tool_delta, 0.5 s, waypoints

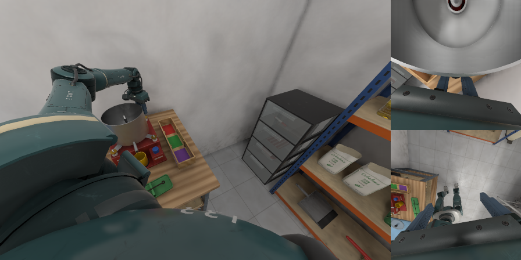R 365 34 58, 0 100 0, 77 0 -63, 110. L -305 435 633, 0 100 0, -88 0 47, 26. Base. Head 39 43. Camera 1421, 0 68 73, 100 0 0

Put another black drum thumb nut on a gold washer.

R501500500 L503500519500500500475 B500500500 E500500
